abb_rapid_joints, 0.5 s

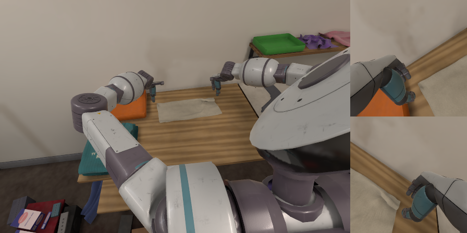R joints 113 26 -106 70 61 -48 57, 963 -107 882, 1 -1 -100, 100 4 1, 44, tips 22 26 153, 30 90 155, 6 91 155. L joints 115 41 -110 67 72 -39 41, 964 333 882, 1 0 -100, -100 -2 -1, 44, tips 21 -26 153, 30 -90 155, 6 -90 154. Torso joints 454. Base. Camera -30 212 1660, 71 -1 -71, -8 -99 -6
T_ROB_R: MoveAbsJ [113.4,26.2,-106.1,69.5,61.2,-48.3,57.3], vmax, fine, tool0;
T_ROB_R: g_MoveTo 44.4;
T_ROB_R: Set_thumb [21.7,25.7,153.0];
T_ROB_R: Set_index [29.8,90.4,154.8];
T_ROB_R: Set_middle [6.0,90.5,154.7];
T_ROB_L: MoveAbsJ [115.2,40.9,-109.9,67.4,72.3,-39.5,41.5], vmax, fine, tool0;
T_ROB_L: g_MoveTo 43.6;
T_ROB_L: Set_thumb [21.3,-26.2,153.1];
T_ROB_L: Set_index [29.8,-90.1,154.7];
T_ROB_L: Set_middle [5.8,-90.3,154.5];
Set_torso [454.3];
Set_base [0.0,0.0,0.0];

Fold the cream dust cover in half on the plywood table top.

T_ROB_R: MoveAbsJ [115.3,33.3,-107.2,84.4,55.7,-52.2,65.6], vmax, fine, tool0;
T_ROB_R: g_MoveTo 44.6;
T_ROB_R: Set_thumb [21.8,25.4,153.0];
T_ROB_R: Set_index [29.8,90.5,154.8];
T_ROB_R: Set_middle [6.1,90.6,154.6];
T_ROB_L: MoveAbsJ [118.2,50.0,-111.7,83.8,64.3,-42.5,50.8], vmax, fine, tool0;
T_ROB_L: g_MoveTo 44.0;
T_ROB_L: Set_thumb [21.4,-25.9,153.1];
T_ROB_L: Set_index [29.8,-90.7,154.6];
T_ROB_L: Set_middle [5.8,-90.6,154.4];
Set_base [0.0,-0.1,0.0];
